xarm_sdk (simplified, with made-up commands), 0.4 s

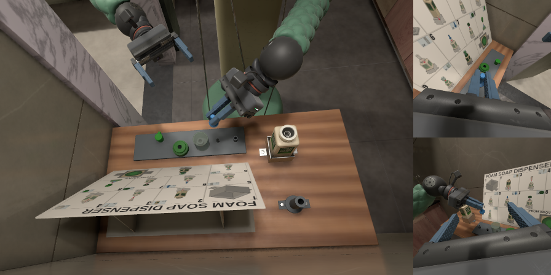R 391 -184 229, 74 66 -7, 67 -75 -1, 110. L 494 -66 171, 41 -70 -58, -86 -51 0, 11. Camera 752 8 690, -36 -15 -92, -12 99 -12
right.set_servo_cartesian([390.7, -183.7, 229.1, -172.7, -86.0, 34.5])
right.set_gripper_position(850)
left.set_servo_cartesian([493.5, -66.1, 170.7, 179.6, -54.7, -59.0])
left.set_gripper_position(84)

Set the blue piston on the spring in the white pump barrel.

right.set_servo_cartesian([390.9, -183.8, 228.9, -173.7, -86.0, 35.4])
left.set_servo_cartesian([479.9, 29.8, 201.8, 179.9, -54.6, -48.1])
left.set_gripper_position(65)
